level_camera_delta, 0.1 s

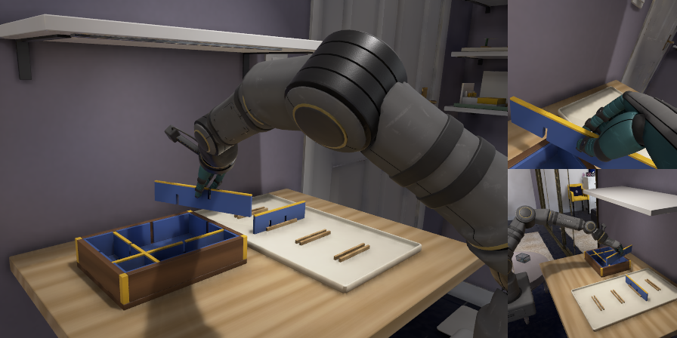R -99 244 810, -44 85 28, 44 -7 90, 2, tips 13 31 105, 18 46 106, 3 46 106. Base. Camera 360, 1 23 97, 100 -3 0

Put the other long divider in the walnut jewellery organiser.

R473500480501462500498t500508497i500497499m500496499 B500500500
